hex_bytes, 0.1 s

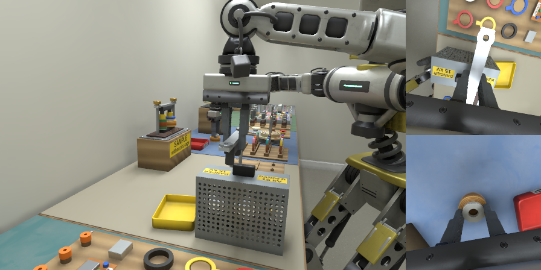R 71 294 1345, 0 100 0, -41 0 -91, 37. L 60 119 473, 0 100 0, -95 0 31, 17. Base. Camera 335, 0 22 98, 100 -2 0

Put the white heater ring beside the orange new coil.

8017FD80F800800800FEE800800800800800800FFF800800800
